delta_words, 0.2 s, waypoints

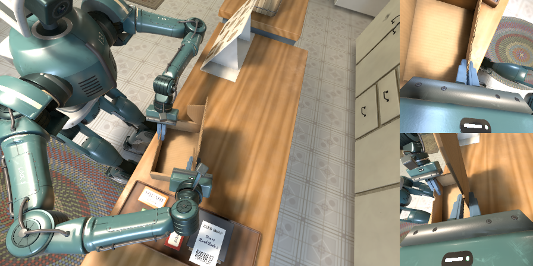R 35 602 213, 13 55 83, 99 1 -15, 13. L -90 716 353, -8 87 -49, -99 0 15, 3. Base. Camera 762, 8 88 46, 100 -9 0

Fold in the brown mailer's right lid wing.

R right 0 ccw 1 open 11 L up 1 cw 1 close 2 B500500500
